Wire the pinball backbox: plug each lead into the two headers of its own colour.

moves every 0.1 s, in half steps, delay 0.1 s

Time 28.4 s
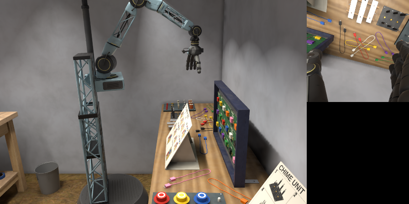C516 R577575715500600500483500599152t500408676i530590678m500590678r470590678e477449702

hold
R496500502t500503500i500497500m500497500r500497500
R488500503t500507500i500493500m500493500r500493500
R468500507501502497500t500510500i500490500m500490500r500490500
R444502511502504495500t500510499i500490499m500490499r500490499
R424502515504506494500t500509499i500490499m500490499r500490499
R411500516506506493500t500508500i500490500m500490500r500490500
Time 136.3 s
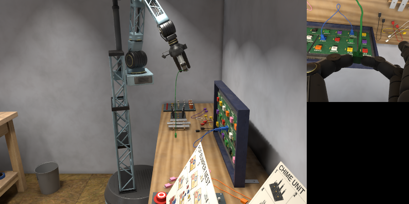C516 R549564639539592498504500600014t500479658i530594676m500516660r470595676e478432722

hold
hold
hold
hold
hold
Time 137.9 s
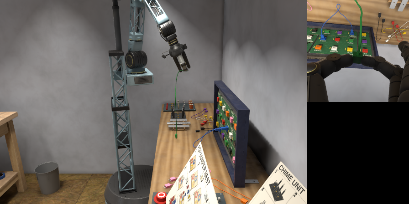C516 R549564639539592498504500600014t500479658i530594676m500516660r470595676e478432722

Ri500510495r500510495
Ri500510495r500510495
Ri500510494r500510494
Ri500510494r500510494
Ri500510494r500510494
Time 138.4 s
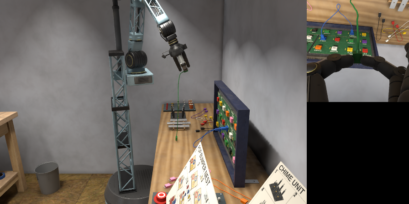C516 R549564639539592498504500600012t500480657i530608669m500516661r470609668e478432722

Rt500509495i500509494r500509493
Ri500509493r500509493
hold
hold
hold
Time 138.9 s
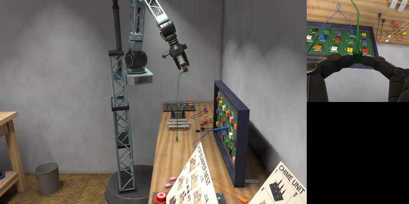C516 R549564639539592498504500600012t500480657i530620661m500516661r470620661e478432722

hold
hold
hold
hold
R498510501
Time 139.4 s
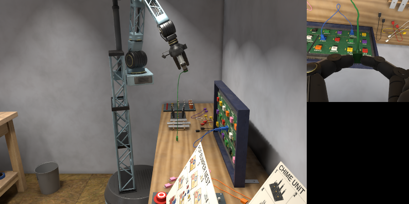C516 R549564639539592498504500600012t500480657i530620660m500516661r470621661e478432722

R497518499
R499524498e501504482
R499526498e497504477
R497528499e494504474
R498526501e494504474
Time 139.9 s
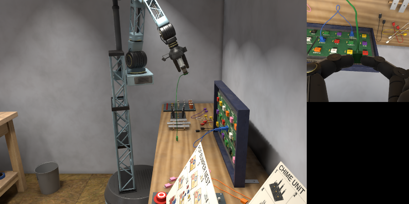C516 R549570639538592498504500600012t500480657i530620660m500516661r470621661e478433718

R500524500e493504477
R500524500e494504474
R497526499e493506473
R500536494e492510460
R501548487e494514444
